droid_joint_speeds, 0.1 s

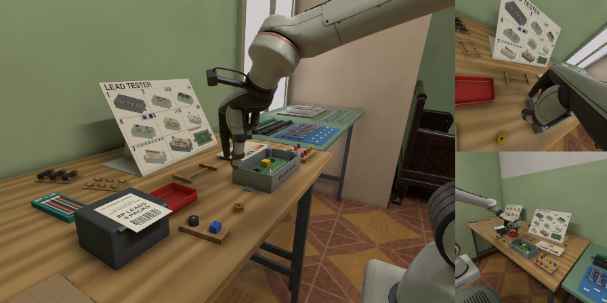R joints -2 -18 128 -53 50 52, 520 -69 106, 7 -4 -100, 77 -64 8, 22, tips 22 36 177, 22 97 178, 9 62 106, -14 57 94, -30 56 84. Torso joints 319. Base. Camera 206 471 317, 49 -82 -31, -85 -52 2

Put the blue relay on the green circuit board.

[-0.86, 0.32, -0.28, -0.62, 1.21, 1.05, 0.84, 0.000, 0.000, 0.000, 0.000, 0.000, 0.000, 0.000, 0.000, 0.000, 0.000, 0.000, 0.000, 0.000, 0.000, 0.000, 0.000, 0.000, 0.000, 0.00]
